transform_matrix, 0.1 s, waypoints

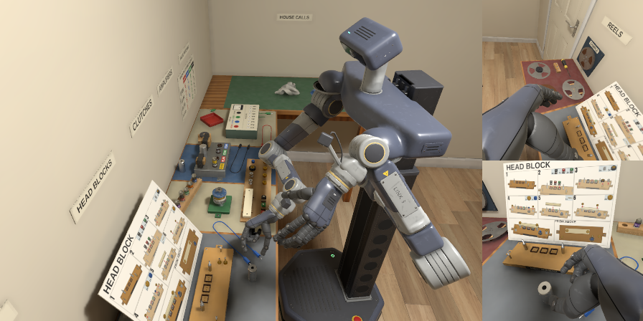R 418 233 99, 18 62 -77, 96 -28 0, 26, tips 15 18 124, 15 76 125, 6 43 74, -10 40 66, -21 40 59. L 376 395 418, 67 -37 -65, -28 -93 23, 96, tips 15 12 123, 21 -106 124, 4 -106 125, -13 -107 122, -28 -104 102. Base. Camera 514 922 972, -7 -80 -59, -100 9 -1
right matrix: 0.211 0.961 0.177 0.418 0.739 -0.275 0.615 0.233 0.640 0.001 -0.768 0.099; gripper: 0.026; thumb: 0.015 0.018 0.124; index: 0.015 0.076 0.125; middle: 0.006 0.043 0.074; ring: -0.010 0.040 0.066; little: -0.021 0.040 0.059
left matrix: 0.691 -0.283 0.666 0.376 -0.028 -0.930 -0.367 0.395 0.723 0.235 -0.650 0.418; gripper: 0.096; thumb: 0.015 0.012 0.123; index: 0.021 -0.106 0.124; middle: 0.004 -0.106 0.125; ring: -0.013 -0.107 0.122; little: -0.028 -0.104 0.102
base: 0.000 0.000 0.000

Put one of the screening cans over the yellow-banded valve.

right matrix: 0.209 0.962 0.176 0.423 0.745 -0.274 0.609 0.256 0.634 0.004 -0.774 0.067; middle: 0.006 0.044 0.074; little: -0.022 0.040 0.058
left matrix: 0.690 -0.283 0.666 0.375 -0.028 -0.930 -0.366 0.395 0.723 0.234 -0.649 0.418
